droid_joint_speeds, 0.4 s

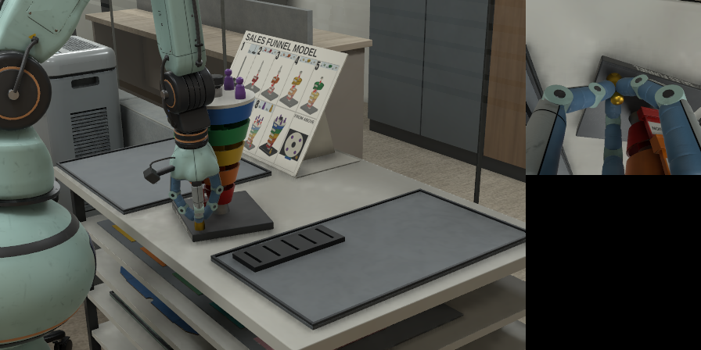R joints 7 24 144 83 7 -155, 285 -12 828, 8 10 -99, 40 91 12, 6, tips 0 -7 143, 10 6 144, -12 7 145. Torso joints 275. Base. Camera -327 -1188 1389, 51 79 -34, 83 -55 -3

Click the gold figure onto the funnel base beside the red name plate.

[0.00, -0.05, 0.01, -0.34, 0.01, 0.34, 0.85, 0.000, 0.000, 0.000, 0.000, 0.000, 0.000, 0.002, 0.001, -0.003, 0.000, 0.000, 0.000, 0.000]
